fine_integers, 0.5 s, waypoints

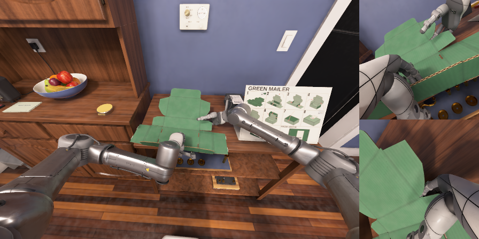R 732 -72 864, -3 97 -25, 62 -17 -77, 76, tips 11 5 134, 25 98 135, 6 97 136, -11 97 131. L 565 23 810, 23 -14 -96, -97 -2 -23, 63, tips 12 -12 134, 25 -90 136, 7 -93 134, -11 -91 132. Base. Camera 162 5 1366, 75 5 -66, 7 -100 0
73214,-7178,86384,-17323,-6228,-4370,7622,1116,522,13392,2491,9826,13522,615,9703,13575,-1126,9673,13131,56532,2305,80963,-21600,21534,-3987,6348,1222,-1176,13398,2502,-8996,13566,691,-9292,13432,-1149,-9110,13179,0,0,0

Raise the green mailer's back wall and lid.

72837,-5151,89354,-17189,-8592,-5745,7275,1148,587,13385,2577,9132,13616,715,9602,13475,-1141,9846,13116,56306,2335,79311,-21976,21870,-3456,6003,1256,-1203,13401,2501,-8981,13565,556,-8437,13879,-1095,-8802,13075,-6,3,0
